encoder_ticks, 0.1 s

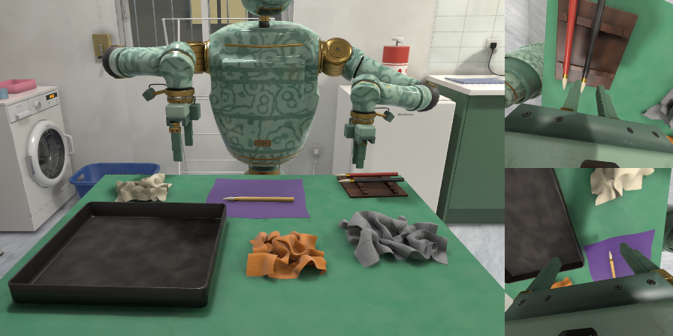R joints 102 36 -89 90 130 -114 2, 538 -183 177, -1 -1 -100, -100 0 1, 110. L joints 45 64 -42 132 117 -126 18, 366 290 87, 0 -1 -100, 99 12 0, 28. Torso joints 282. Base. Camera 1461 57 479, -93 -7 -36, -7 100 -1
3208,2454,1040,3076,3526,746,2076,110,2562,2779,1571,3552,3377,616,2253,28,282,0,0,2048

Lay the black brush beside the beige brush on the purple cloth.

3209,2454,1039,3077,3527,745,2077,110,2502,2838,1618,3556,3349,675,2177,28,282,0,0,2048
